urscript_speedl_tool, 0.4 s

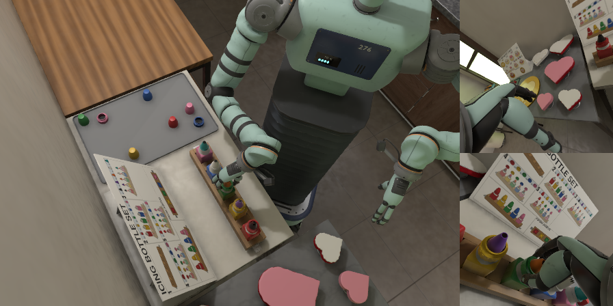R 61 1028 394, 0 100 0, -97 0 -24, 30, tips 14 18 104, 17 61 105, 2 60 105. L 462 892 298, 0 100 0, 31 0 95, 81, tips 13 10 103, 18 -89 104, 3 -90 105. Base. Camera 1137, 6 90 44, 100 -7 0

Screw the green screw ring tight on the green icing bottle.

speedl(in_tool([0.000, 0.002, 0.000, 0.00, -0.01, -0.01]), a=5) # right
rq_move(201) # right
set_thumb([-0.008, -0.074, 0.025]) # right
set_index([0.001, 0.051, 0.015]) # right
set_middle([-0.004, 0.021, 0.008]) # right
speedl(in_tool([0.001, 0.000, 0.000, 0.00, 0.00, 0.00]), a=5) # left
rq_move(0) # left
set_thumb([0.000, 0.000, 0.000]) # left
set_index([0.000, 0.000, 0.000]) # left
set_middle([0.000, 0.000, 0.000]) # left
set_base([0.000, 0.000, 0.000])
